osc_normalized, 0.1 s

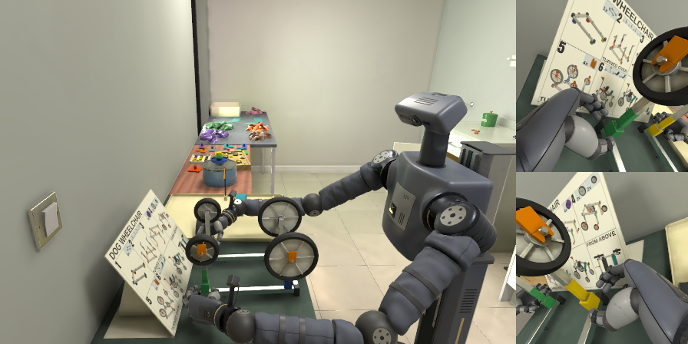R 729 -132 858, -3 95 -33, 100 3 0, 36, tips 15 21 124, 23 73 125, 6 72 125, -10 40 66, -22 40 60. L 722 119 859, 2 -95 -32, -100 -2 0, 35, tips 15 -22 124, 24 -72 125, 6 -73 125, -10 -40 66, -21 -39 60. Base. Camera 611 925 1523, -5 -94 -35, -100 5 1

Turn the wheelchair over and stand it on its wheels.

[0.003, 0.039, -0.013, 0.000, 0.000, 0.000, 0.25, 0.000, 0.000, 0.000, 0.000, 0.000, 0.000, 0.000, 0.000, 0.000, 0.000, 0.000, 0.000, 0.000, 0.000, 0.000, 0.000, -0.041, -0.013, 0.000, 0.000, 0.000, 0.25, 0.000, 0.000, 0.000, 0.000, 0.000, 0.000, 0.000, 0.000, 0.000, 0.000, 0.000, 0.000, 0.000, 0.000, 0.000, 0.000, 0.000, 0.000]
